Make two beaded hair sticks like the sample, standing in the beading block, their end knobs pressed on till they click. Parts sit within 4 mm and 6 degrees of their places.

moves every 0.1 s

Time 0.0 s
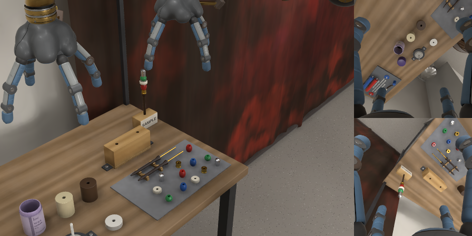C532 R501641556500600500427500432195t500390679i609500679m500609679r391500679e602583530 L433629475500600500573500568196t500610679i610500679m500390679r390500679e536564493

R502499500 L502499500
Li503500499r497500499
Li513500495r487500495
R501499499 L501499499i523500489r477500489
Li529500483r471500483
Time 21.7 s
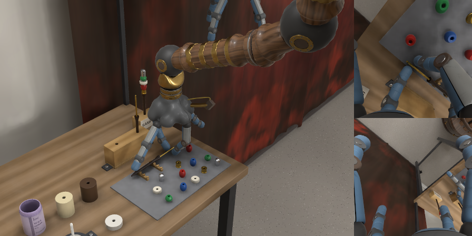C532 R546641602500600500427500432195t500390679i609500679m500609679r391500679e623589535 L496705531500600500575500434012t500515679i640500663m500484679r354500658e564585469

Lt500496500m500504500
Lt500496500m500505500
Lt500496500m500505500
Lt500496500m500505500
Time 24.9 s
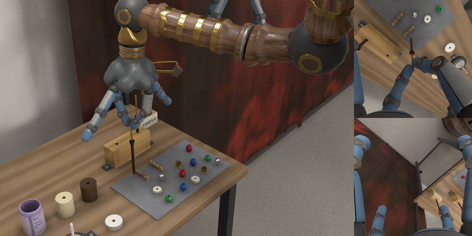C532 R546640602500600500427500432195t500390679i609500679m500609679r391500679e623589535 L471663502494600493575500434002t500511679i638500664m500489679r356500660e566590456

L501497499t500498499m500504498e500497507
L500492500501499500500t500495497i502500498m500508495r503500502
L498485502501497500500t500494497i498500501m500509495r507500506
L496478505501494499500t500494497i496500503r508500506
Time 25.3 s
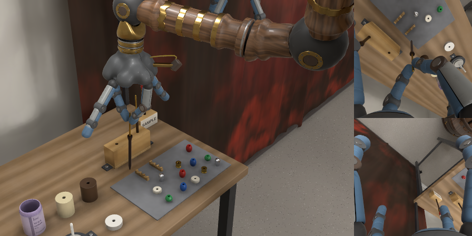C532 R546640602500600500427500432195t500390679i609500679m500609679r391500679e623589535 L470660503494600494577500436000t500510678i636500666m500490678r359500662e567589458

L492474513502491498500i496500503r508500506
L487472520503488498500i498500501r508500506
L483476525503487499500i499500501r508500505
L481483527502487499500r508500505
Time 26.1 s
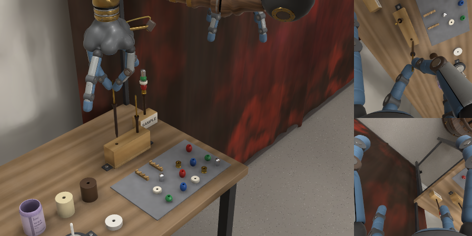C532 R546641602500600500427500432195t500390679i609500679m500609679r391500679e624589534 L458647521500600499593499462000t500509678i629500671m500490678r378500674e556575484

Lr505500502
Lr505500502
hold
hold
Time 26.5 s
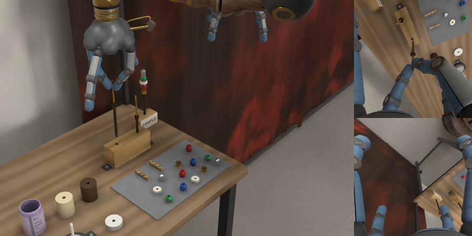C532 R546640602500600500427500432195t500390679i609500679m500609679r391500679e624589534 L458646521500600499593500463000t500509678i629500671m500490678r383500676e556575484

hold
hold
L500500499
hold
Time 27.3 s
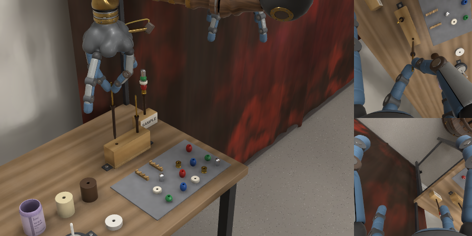C532 R546641602500600500427500432195t500390679i609500679m500609679r391500679e624589534 L457649522500600500593500463000t500509678i629500671m500490678r383500676e555575484

L499504499
L500502499
hold
hold
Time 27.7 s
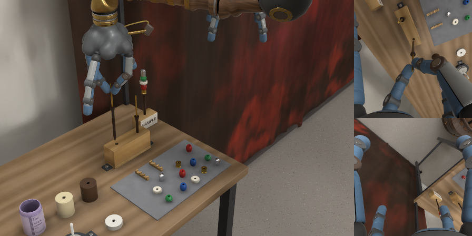C532 R546640602500600500427500432195t500390679i609500679m500609679r391500679e624589534 L457650522500600500593500463000t500509678i629500671m500490678r383500676e555575484

L501500499
L501501499
L501502499
L502502499
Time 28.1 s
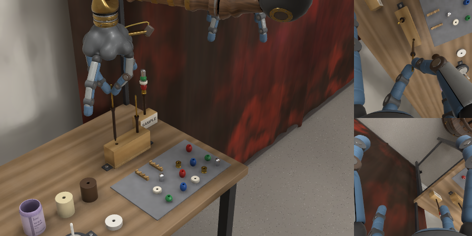C532 R546641602500600500427500432195t500390679i609500679m500609679r391500679e624589534 L457651522500600500593500463000t500509678i629500671m500490678r383500676e555575484

L502504499
L502505499
L501506498
L501505499
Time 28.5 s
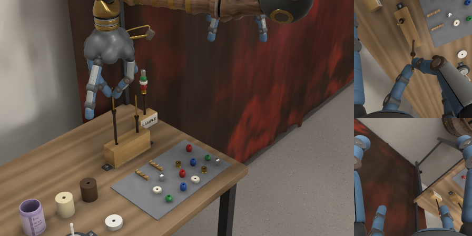C532 R546640602500600500427500432195t500390679i609500679m500609679r391500679e624589534 L458653522500600500593500463000t500509678i629500671m500490678r383500676e555575483

L501504499
L501502499
hold
hold
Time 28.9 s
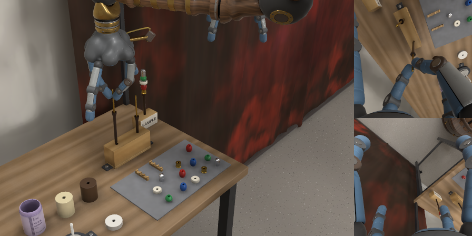C532 R546641602500600500427500432195t500390679i609500679m500609679r391500679e624589534 L458654522500600500593500463000t500509678i629500671m500490678r383500676e555576483

L500504498
L500509498
L500513498
L501517498
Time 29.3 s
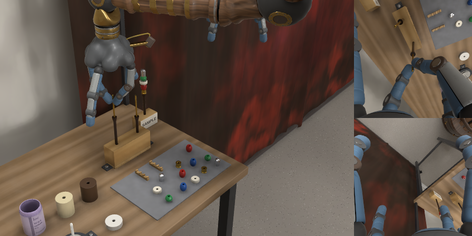C532 R546640602500600500427500432195t500390679i609500679m500609679r391500679e624589534 L458658522500600500593500463000t500509678i629500671m500490678r383500676e554576482

L501518498
L501517498e494499501
L500513498
L501508498
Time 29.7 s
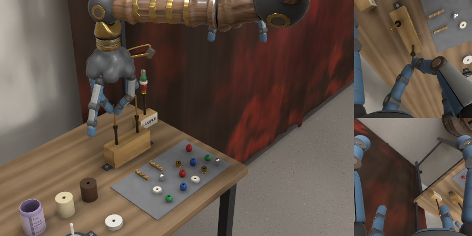C532 R546640602500600500427500432195t500390679i609500679m500609679r391500679e624589534 L458666522500600500593500463000t500509678i629500671m500490678r383500676e553577481

L501504498
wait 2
Lt500496498m501506497r501500501
Lt500499499m500502499r501500500
L500499499t500501500m500499500r500500499
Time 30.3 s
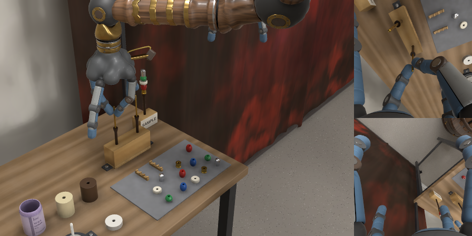C532 R546641602500600500427500432195t500390679i609500679m500609679r391500679e624589534 L458667521500600500593500463001t500510679i629500671m500490679r384500677e553577481

Lt500501500m500499500r499500500
Lt500502500m500498500r499500500
Lt500502500m500498500
Lt500506500i503500498m500494500r495500498
Li509500493r484500491
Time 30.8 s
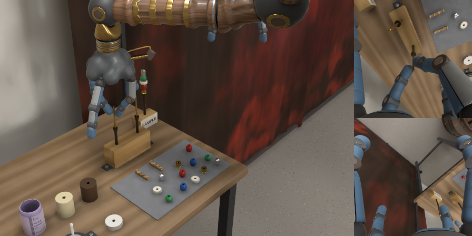C532 R546640602500600500427500432195t500390679i609500679m500609679r391500679e624589534 L458667522500600500593500463006t500512679i629500671m500487679r383500676e553577481

Li512500491r483500490
Lr481500487
L501498499t500501500r486500489
L501492499i505500496r490500492
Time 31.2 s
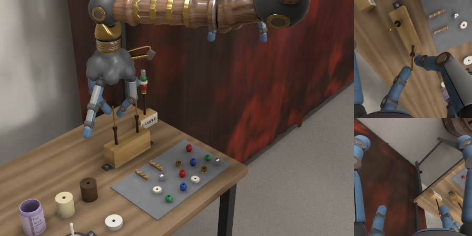C532 R546640602500600500427500432195t500390679i609500679m500609679r391500679e624589534 L458667521500600500593500463015t500517679i640500663m500483679r362500664e553577481

L500484499i505500495r494500495
L500475499
L501471498i505500496
L501476498i503500497
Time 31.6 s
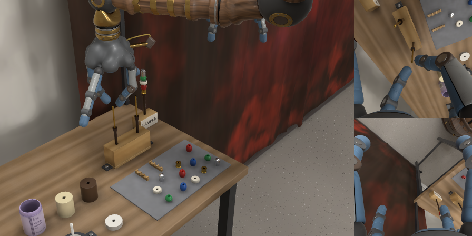C532 R546641602500600500427500432195t500390679i609500679m500609679r391500679e624589534 L458657521500600500593501463016t500518679i641500662m500482679r355500658e555577482

L501483499e499494509
L500491499i505500496
Li505500496
hold
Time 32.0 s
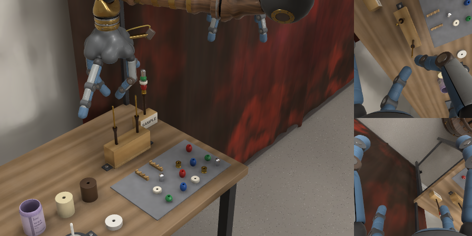C532 R546641602500600500427500432195t500390679i609500679m500609679r391500679e624589535 L458652521500600500593500463016t500518679i643500660m500482679r355500658e555575483

Li503500497
Lt500501501i501500499
Lt500513505i496500503m500486505r504500504
Lt500543509i484500511m500457509r516500511
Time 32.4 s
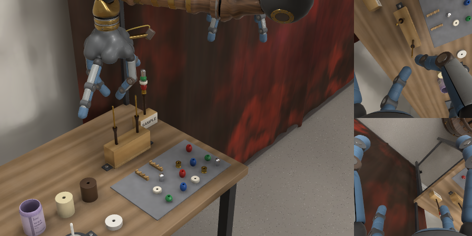C532 R546640602500600500427500432195t500390679i609500679m500609679r391500679e624589534 L458652521500600500593500463022t500521680i645500659m500480680r355500658e555575483

Lt500570505i472500518m500428505r528500518
Lt500565498i471500516m500425495r530500516
Lt500549491i479500510m500447491r521500510
hold
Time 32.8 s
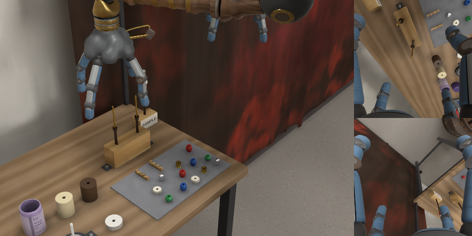C532 R546641602500600500427500432195t500390679i609500679m500609679r391500679e624589534 L458652521500600500593500463166t500592685i617500676m500407684r384500676e555575483

hold
hold
hold
L503499498t500492499i495500500m500503499r504500500
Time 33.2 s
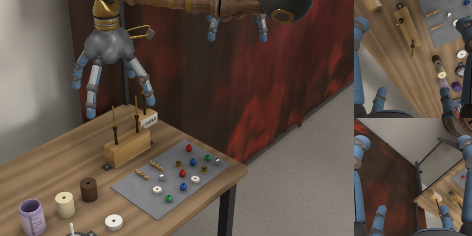C532 R546640602500600500427500432195t500390679i609500679m500609679r391500679e624589534 L458652521500600500593500463196t500610679i610500678m500391679r390500679e555575483

L506500498500501500500t500488499i490500500m500508499r509500500
L509501498t500489500i487500500m500511500r512500500
L511502497500501500500t500492500i488500500m500512500r511500500
L513504497500501500500t500494500i488500500m500512500r511500500
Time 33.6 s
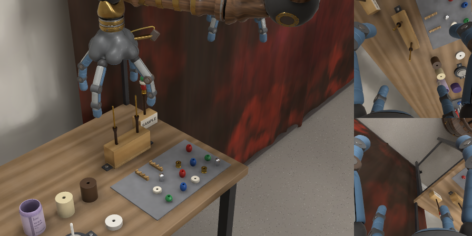C532 R546641602500600500427500432195t500390679i609500679m500609679r391500679e624589534 L461653521500600500592500461174t500596679i596500679m500402679r403500679e558577481

L515506497500502500500i488500500m500512500r511500500
L516507496500502500500t500495500i488500500m500512500r511500500
L517509496500502500500t500494500i487500500m500512500r511500500
L518511496500502499500t500492500i487500500m500512500r512500500
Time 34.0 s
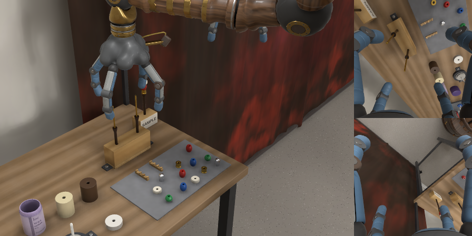C532 R546641602500600500427500432195t500390679i609500679m500609679r391500679e624589535 L467656520499600500591501459155t500590679i583500679m500416679r415500679e564580476

L517511496500502499500t500492500i488500500m500512500r512500500
L517511496500503500500t500491500i488500500m500512500r512500500
L517513496500503500500t500491500i488500500m500512500r512500500
L516513497t500490500i488500500m500512500r512500500
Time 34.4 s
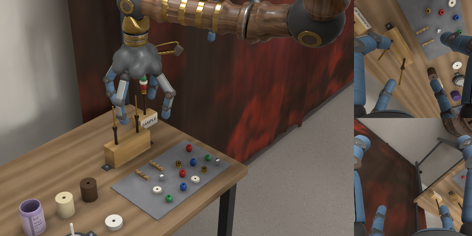C532 R546641602500600500427500432195t500390679i609500679m500609679r391500679e623589535 L475661519499600500590500456130t500580679i568500679m500430679r429500679e569583470

L515513496500502499500t500491500i488500500m500512500r512500500e507502494
L515513496500503499500t500489500i488500500m500512500r512500500e507502494
L515514497500502500500t500488500i488500500m500512500r512500500
L515514497500502500500t500488500i488500500m500512500r513500500
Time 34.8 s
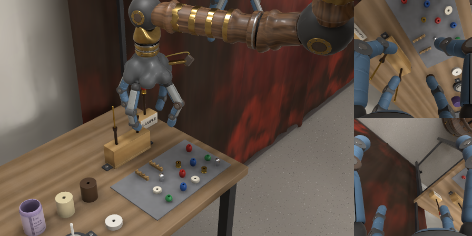C532 R546641602500600500427500432195t500390679i609500679m500609679r391500679e623589535 L482669518500600500588500452098t500564679i552500679m500447679r445500679e572585466

L515514496500503500500t500488500i488500500m500512500r512500500
L515514496t500488500i488500500m500512500r513500500
L514514496500502499500t500488500i488500500m500512500r513500500
L513515497500503499500t500488500i488500500m500513500r513500500
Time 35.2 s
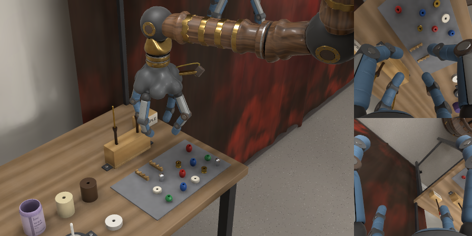C532 R546640602500600500427500432195t500390679i609500679m500609679r391500679e623589535 L488674517499600500586500450072t500551679i539500679m500459679r459500679e575587461

L513516496t500488500i488500500m500513500r513500500
L514515497501502500500t500488500i488500500m500513500r513500500
L513515497501503500500t500488500i494500500m500506500r507500500
L512516497t500488500i495500499m500506499r506500499
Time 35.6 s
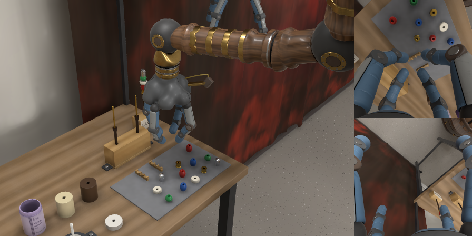C532 R546641602500600500427500432195t500390679i609500679m500609679r391500679e623589535 L494682516500600500584500446042t500535679i525500679m500474680r474500680e577589456

L512516496500502500500t500493500m500503499
L511515497500503500500t500493496i485500493m500515493r515500493
L510515497t500498500i499500500m500501500r501500500e501500500
L509514498500502500500t500496499i496500498m500504498r504500498
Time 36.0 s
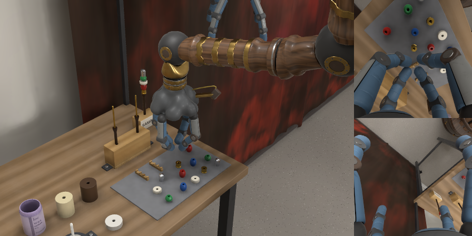C532 R546641602500600500427500432195t500390679i609500679m500609679r391500679e623589535 L499690515500600500582500443021t500524677i516500676m500484676r484500676e579589454

L507513498t500489495i488500493m500512493r513500493
L504511497500501500500t500500501i504500502m500496502r496500502
L504509498t500501501i501500501m500499501r498500501
L502506499500501500500t500505504i510500505m500491505r490500505
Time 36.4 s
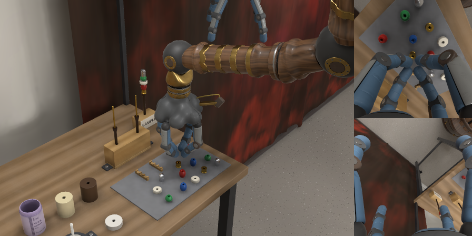C532 R546641602500600500427500432195t500390679i609500679m500609679r391500679e623589535 L501695514500600500581500442018t500521677i516500676m500483676r484500677e578590453

L501504499
L501502498i505500502m500495502r495500502
hold
hold
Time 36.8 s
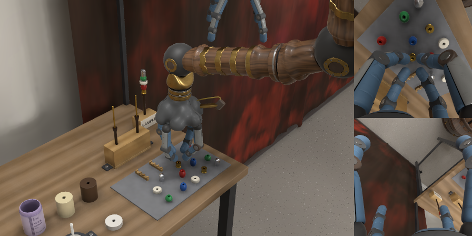C532 R546641602500600500427500432195t500390679i609500679m500609679r391500679e623589535 L501697514500600499581500441025t500523679i522500679m500478679r478500679e578590453

L499509498
L499519498
L499519498
L500514498501500500500
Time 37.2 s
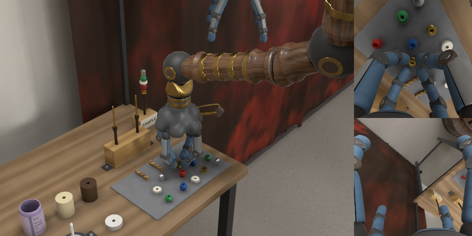C532 R546640602500600500427500432195t500390679i609500679m500609679r391500679e623589535 L501702514500600499581499441026t500523679i522500679m500478679r478500679e575590453

L500507498
L501501499
hold
hold
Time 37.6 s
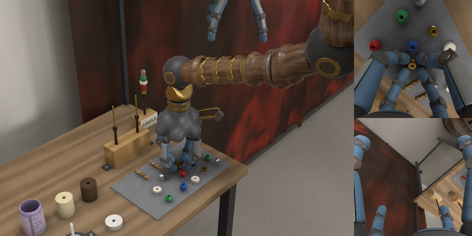C532 R546640602500600500427500432195t500390679i609500679m500609679r391500679e623589535 L501705514500600500581500441026t500523679i522500679m500478679r478500679e574590453

Lt500496500i498500500m500503500r503500500
Lt500494500i496500500m500505500r505500500
Lt500494500i495500500m500505500r506500500
Lt500494500i495500500m500505500r506500500
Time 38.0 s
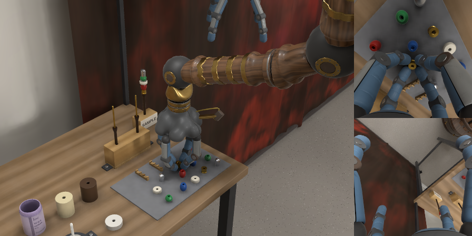C532 R546641602500600500427500432195t500390679i609500679m500609679r391500679e623589535 L501705514500600500581500441016t500517679i519500679m500481679r482500679e574590453

Lt500494500i495500500m500505500r506500500
Lt500498500i495500500m500506500r506500500
Lt500497498i498500498m500504498r503500498
Lt500494496i493500496m500508495r507500495
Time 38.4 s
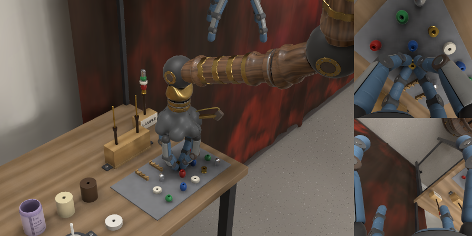C532 R546640602500600500427500432195t500390679i609500679m500609679r391500679e623589535 L501705514500600500581500441012t500515680i516500680m500484681r485500680e574590453

hold
Lt500495497i494500497
hold
hold
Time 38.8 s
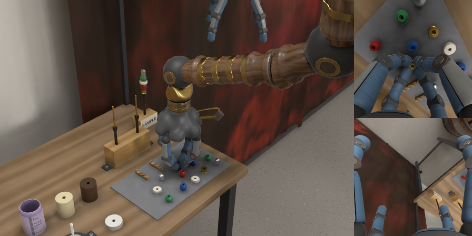C532 R546641602500600500427500432195t500390679i609500679m500609679r391500679e623589535 L501705514500600500581500441011t500514679i516500679m500484679r485500679e574590453

L500489498
L499477499
L496464502500498500500
L493454505500496500500e509494513
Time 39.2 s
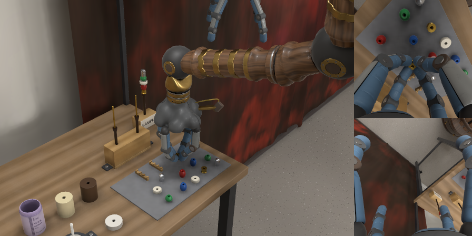C532 R546640602500600500427500432195t500390679i609500679m500609679r391500679e623589535 L500696515500600500582501442011t500514679i516500679m500484679r485501679e577590452

L487450508500494500500
L482450512499493500500
L479452514499493499500
L476454516500492500500
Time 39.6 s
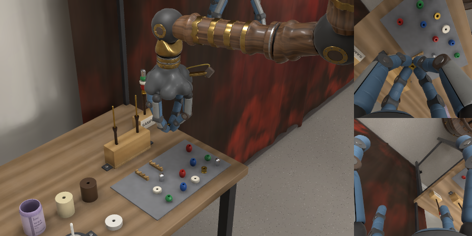C532 R546641602500600500427500432195t500390679i609500679m500609679r391500679e623589535 L493674520500600500587500450011t500514679i516500679m500484679r485501679e578586462

L473455517500492500500
L472457519500493500500e483480541
L470462520500493500500
L469468521500493501500i494501497m501507496r506499497
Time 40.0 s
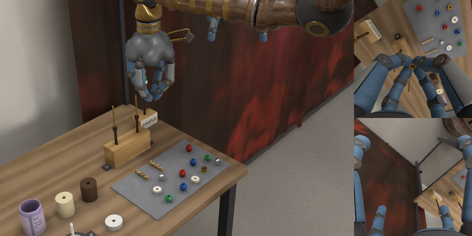C532 R546641602500600500427500432195t500390679i609500679m500609679r391500679e623589535 L481655529501600500592499460011t500514679i516500679m500484679r485501679e571578478

L473479517500495501500
L480490512500497501500
L489497505
L497498501
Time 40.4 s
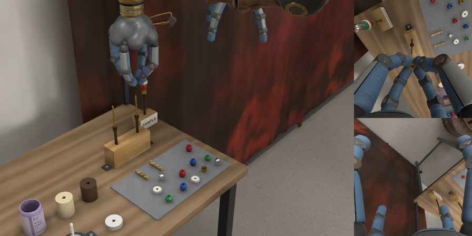C532 R546641602500600500427500432195t500390679i609500679m500609679r391500679e624589534 L472650536500600499594500466011t500514679i516500679m500484679r485500679e564573486

hold
hold
L501500498
hold
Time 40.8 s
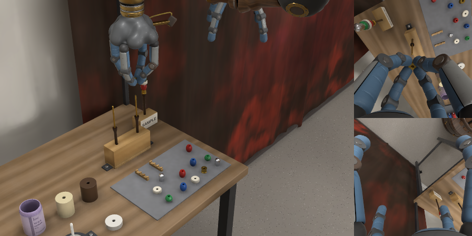C532 R546640602500600500427500432195t500390679i609500679m500609679r391500679e624589534 L472650536500600500594500465011t500514679i516500679m500484679r485500679e564573486

hold
L501501498
hold
hold
